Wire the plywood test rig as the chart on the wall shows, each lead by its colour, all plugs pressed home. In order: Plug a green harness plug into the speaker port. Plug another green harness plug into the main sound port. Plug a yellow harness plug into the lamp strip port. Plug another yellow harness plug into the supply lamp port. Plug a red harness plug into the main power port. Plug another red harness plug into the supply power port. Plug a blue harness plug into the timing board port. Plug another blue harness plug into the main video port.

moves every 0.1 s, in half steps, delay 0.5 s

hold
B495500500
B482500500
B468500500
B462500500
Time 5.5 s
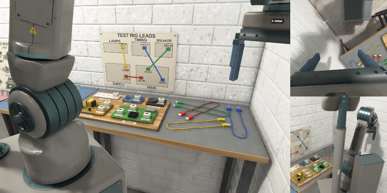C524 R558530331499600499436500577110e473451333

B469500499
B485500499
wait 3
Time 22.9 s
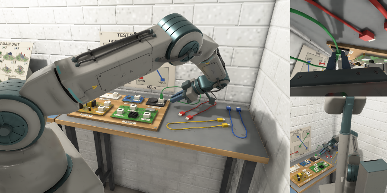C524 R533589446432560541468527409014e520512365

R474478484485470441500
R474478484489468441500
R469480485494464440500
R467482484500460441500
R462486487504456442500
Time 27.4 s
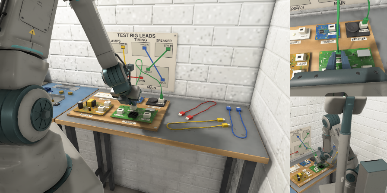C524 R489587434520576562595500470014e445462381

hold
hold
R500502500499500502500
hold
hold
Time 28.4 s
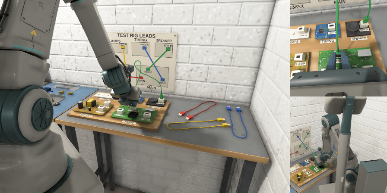C524 R489589434520576562595500470014e446463382

R501498498
R498486489
R494466476
R495438473506510506500
R501414479512522515500
R524414485520538526500
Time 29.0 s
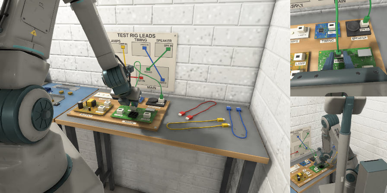C524 R488589434520576562595499470026e445463382

R554428492530554536503
R571452498536562543500
R575470499540562544500
R574482495540562542500
R574486495538564541500
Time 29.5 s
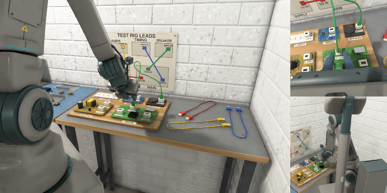C524 R488576429521574563593506463026e444454366

R573490492538564541500
R571492491540562542500
R571496491543562541500
R569496491542562538500
R567498490542562538500
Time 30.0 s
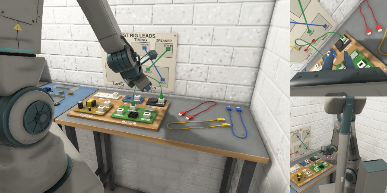C524 R503564427531563571557548433029e450452358

R567498490542562538500
R565500489542562536500
R564500489542562536500
R562502488542562536500
R562504486543564534500
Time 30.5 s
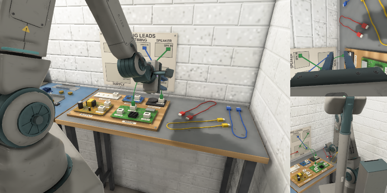C524 R524562425553551568486584448029e456455364

R560508486544564533500
R558510487542564532500
R556514486542564532500
R553516487542562530500
R550522486542562530500
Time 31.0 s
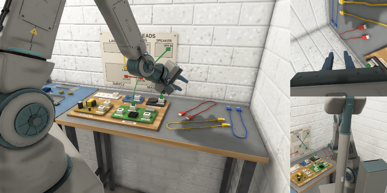C524 R540562422570548553444583499029e461458368

R545526486539560529500
R539528491534552525500
R537530492529544521500
R533530491524536517500
R530532494519530513500
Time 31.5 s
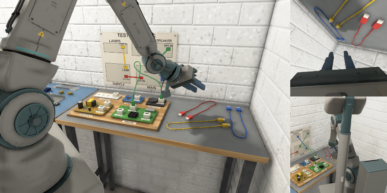C524 R557565418579555525445547569029e464463375

R529536496516524510500e530528517
R529542497514518507500e545526505
R527544497509512505500e536528511
R519542500503506503500e526530516
R510528501e518520509
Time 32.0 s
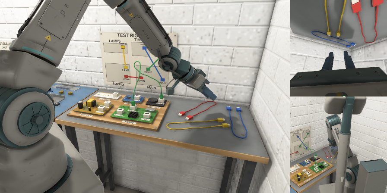C524 R567572416574566510475514596029e466472387

hold
R500500500
hold
hold
R504512501
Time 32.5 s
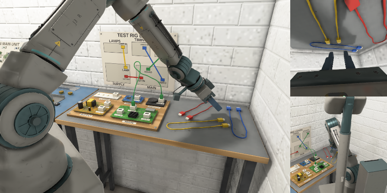C524 R575584415571571505492501600029e475480391

R511530504500496500500
R515542505500494500500
R517542506502494501500
R513534505503496499500
R509528503
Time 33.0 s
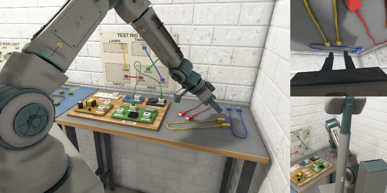C524 R576585415570571505492501600029e476481391

R506518502
R504510501
hold
hold
R500500500500500500471
